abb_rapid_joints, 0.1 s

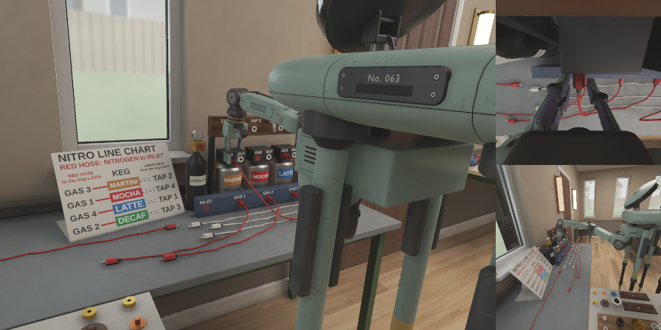R joints 39 108 -89 55 102 -93 17, 893 -122 966, 14 0 -99, -1 -100 0, 30. Torso joints 600. Base. Camera -226 467 1271, 83 -49 -25, -50 -87 5
MoveAbsJ [39.5,108.4,-89.5,54.7,102.4,-93.3,16.7], vmax, fine, tool0;
g_MoveTo 29.6;
Set_torso [600.2];
Set_base [0.0,0.0,0.0];

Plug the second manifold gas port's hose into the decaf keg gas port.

MoveAbsJ [43.3,110.1,-87.1,60.3,103.6,-94.7,19.2], vmax, fine, tool0;
g_MoveTo 34.4;
Set_base [0.2,0.0,0.0];
